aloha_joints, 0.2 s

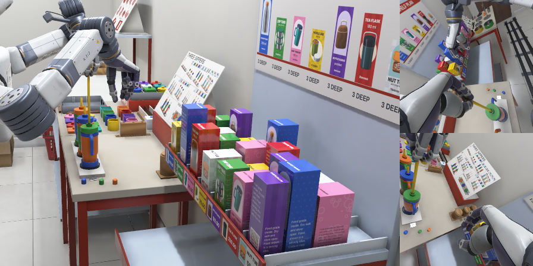R joints 100 71 -65 119 103 -82 12, 443 -250 1164, 0 0 -100, 77 64 0, 24, tips 15 27 125, 24 66 125, 6 66 125, -10 40 66, -21 39 59. L joints 109 27 -67 117 99 -79 37, 373 -34 1197, 0 0 -100, -50 87 0, 0, tips 15 -39 124, 24 -52 126, 6 -53 126, -10 -41 61, -22 -40 55. Torso joints 669. Base. Camera 228 -1577 1471, 32 90 -29, 95 -32 5
[1.906, 0.469, -1.168, 2.034, 1.723, -1.383, 0.642, 0.00, 0.015, -0.039, 0.124, 0.024, -0.052, 0.126, 0.006, -0.053, 0.126, -0.010, -0.041, 0.061, -0.022, -0.040, 0.055, 1.746, 1.246, -1.126, 2.074, 1.800, -1.433, 0.214, 0.25, 0.015, 0.027, 0.125, 0.024, 0.066, 0.125, 0.006, 0.066, 0.125, -0.010, 0.040, 0.066, -0.021, 0.039, 0.059, 0.669, 0.000, 0.000, 0.000]

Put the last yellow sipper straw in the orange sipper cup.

[1.898, 0.474, -1.173, 2.046, 1.714, -1.376, 0.647, 0.00, 0.016, -0.043, 0.123, 0.024, -0.050, 0.125, 0.006, -0.052, 0.124, -0.010, -0.041, 0.061, -0.021, -0.040, 0.055, 1.746, 1.245, -1.126, 2.074, 1.800, -1.433, 0.214, 0.25, 0.015, 0.027, 0.125, 0.024, 0.066, 0.125, 0.006, 0.066, 0.125, -0.010, 0.040, 0.067, -0.021, 0.039, 0.059, 0.669, 0.000, 0.000, 0.000]
